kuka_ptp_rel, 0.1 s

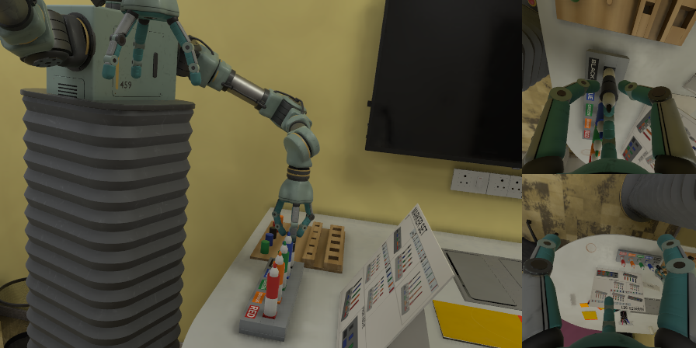R joints 112 52 -80 120 -114 135 112, 377 -242 517, 0 0 -100, 0 100 0, 142, tips 0 -82 147, 71 41 147, -71 41 147. L joints 58 44 -82 103 -145 98 90, 452 227 127, 0 0 -100, 49 87 0, 32, tips 0 24 147, 21 -12 146, -21 -12 147. Torso joints 490. Base. Camera 957 -818 534, -50 84 -21, 85 52 9

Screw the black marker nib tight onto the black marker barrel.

L: PTP_REL {A1 -1.59, A2 -0.34, A3 2.45, A4 -0.11, A5 -1.58, A6 2.00, A7 9.43}
L: GRIP(32.6)
